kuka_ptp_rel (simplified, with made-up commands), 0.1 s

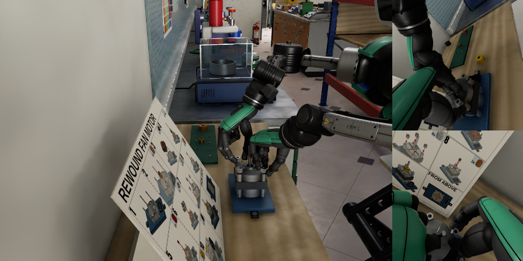R joints 101 39 -86 114 67 -79 78, 492 -29 955, -15 14 -98, 99 3 -14, 13, tips 15 33 125, 24 59 125, 7 63 127, -10 42 57, -22 41 51. L joints 123 57 -114 131 75 -32 25, 431 30 953, 15 -15 -98, -50 84 -20, 11, tips 14 -34 124, 24 -59 126, 5 -61 126, -10 -43 56, -22 -41 51. Torso joints 211. Base. Camera 573 762 1363, 3 -92 -39, -100 -2 -3

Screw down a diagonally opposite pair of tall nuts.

R: PTP_REL {A1 -1.59, A2 2.25, A3 1.22, A4 -0.52, A5 3.27, A6 5.25, A7 -11.25}
R: GRIP(19.9)
R: SET_index({index_x -1.0, index_y -0.3, index_z -0.1})
R: SET_little({little_x -1.1, little_y 0.8, little_z -0.9})
L: PTP_REL {A1 -1.95, A2 -0.97, A3 2.19, A4 2.01, A5 -7.65, A6 -6.32, A7 14.56}
L: GRIP(19.7)
L: SET_thumb({thumb_x 0.1, thumb_y -1.4, thumb_z 0.0})
L: SET_ring({ring_x 0.0, ring_y 1.4, ring_z 4.6})
L: SET_little({little_x 1.0, little_y 1.2, little_z 3.5})
